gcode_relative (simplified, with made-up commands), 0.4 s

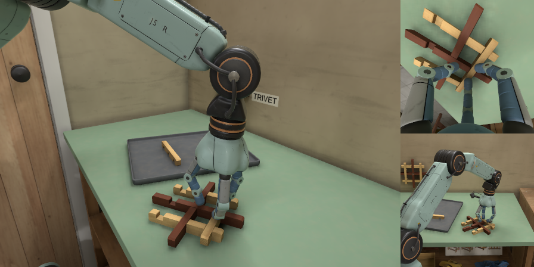R 400 -395 36, -5 11 -99, 47 -87 -12, 33, tips 0 -27 146, 20 14 146, -19 13 146. Camera 127 -696 332, 58 73 -35, 78 -62 0

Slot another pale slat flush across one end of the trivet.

G91 G1 X-19.6 Y5.8 Z11.9 A0.0 B0.0 C0.0 S47.4
M100 (index) -0.6 -3.1 -1.5
M100 (middle) -1.9 1.1 0.0
